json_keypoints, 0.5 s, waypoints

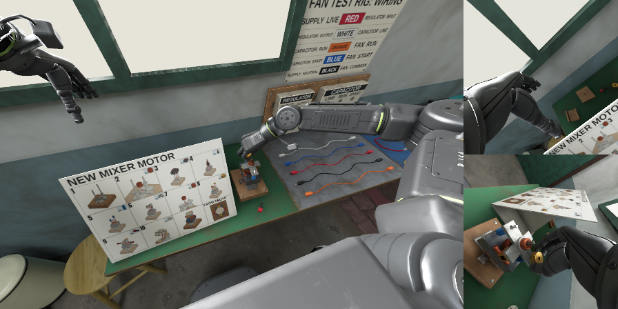R 474 -199 960, 35 2 -94, -10 99 -2, 20, tips 12 21 105, 20 54 105, 5 54 105, -9 36 47, -18 35 43. L 500 177 1219, 0 0 -100, -100 0 0, 81, tips 13 10 103, 18 -89 104, 3 -90 105, -11 -90 102, -24 -88 86. Base. Camera 128 -24 1391, 63 -20 -75, -31 -95 0
{"right": {"points": [431.8, -200.8, 1072.7, 475.9, -218.6, 960.8, 472.0, -178.7, 960.0], "thumb": [12.3, 21.1, 104.9], "index": [20.3, 53.8, 105.5], "middle": [4.8, 53.7, 104.7], "ring": [-8.7, 36.1, 46.9], "little": [-18.4, 35.0, 42.8]}, "left": {"points": [500.0, 176.9, 1338.6, 449.4, 177.0, 1218.7, 550.0, 177.1, 1218.5], "thumb": [12.6, 10.3, 103.3], "index": [17.7, -89.0, 104.3], "middle": [3.3, -89.5, 105.2], "ring": [-10.5, -90.1, 102.1], "little": [-23.7, -87.9, 85.7]}, "base": [0.0, 0.0, 0.000]}

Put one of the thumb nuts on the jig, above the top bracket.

{"right": {"points": [453.4, -201.6, 1076.3, 481.3, -225.8, 959.0, 470.0, -172.8, 957.9], "thumb": [13.2, 15.1, 104.9], "index": [20.3, 62.9, 105.5], "middle": [4.8, 62.6, 105.7], "ring": [-8.7, 35.1, 47.9], "little": [-18.4, 35.0, 44.8]}, "left": {"points": [499.7, 176.8, 1338.8, 449.1, 176.8, 1218.9, 549.7, 176.9, 1218.6]}}
